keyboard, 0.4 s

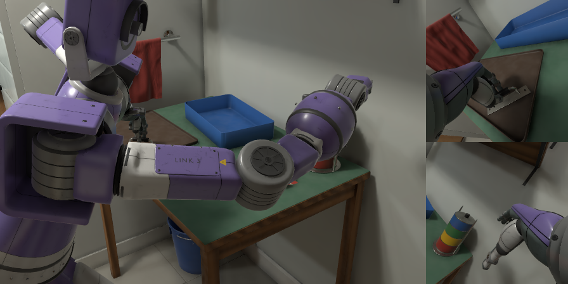R 341 396 1013, 27 82 50, 39 -57 72, 96, tips 15 -12 123, 21 106 124, 4 106 125, -13 107 122. L -270 626 1365, 2 99 10, -19 11 -98, 8, tips 15 -36 124, 25 -59 125, 7 -60 124, -9 -40 63. Base. Camera 1461, -1 43 90, 100 2 0

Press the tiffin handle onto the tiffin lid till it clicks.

L> r36 x8 index 0 1 -1 middle -1 1 -1 ring 0 0 -3
